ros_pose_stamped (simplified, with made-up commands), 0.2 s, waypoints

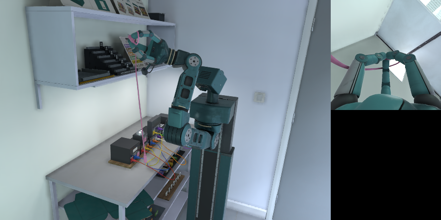R 491 -177 1649, 88 -36 31, 39 92 -3, 5, tips 0 -7 149, 8 4 150, -14 8 152. Base. Camera 1181 249 1671, -88 -38 -30, -41 91 4
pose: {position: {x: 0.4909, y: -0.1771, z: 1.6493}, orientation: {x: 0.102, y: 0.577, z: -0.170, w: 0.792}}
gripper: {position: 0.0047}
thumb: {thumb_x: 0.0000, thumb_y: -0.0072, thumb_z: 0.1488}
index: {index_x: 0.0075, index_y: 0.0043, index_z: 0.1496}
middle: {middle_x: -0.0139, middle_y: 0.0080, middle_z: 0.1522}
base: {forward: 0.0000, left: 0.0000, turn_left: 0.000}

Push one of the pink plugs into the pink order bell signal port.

pose: {position: {x: 0.4887, y: -0.1781, z: 1.6502}, orientation: {x: 0.102, y: 0.576, z: -0.170, w: 0.793}}
gripper: {position: 0.0000}
thumb: {thumb_x: 0.0000, thumb_y: 0.0023, thumb_z: 0.1429}
index: {index_x: -0.0083, index_y: -0.0053, index_z: 0.1376}
middle: {middle_x: 0.0100, middle_y: -0.0059, middle_z: 0.1362}
base: {forward: 0.0660, left: 0.0000, turn_left: 0.000}
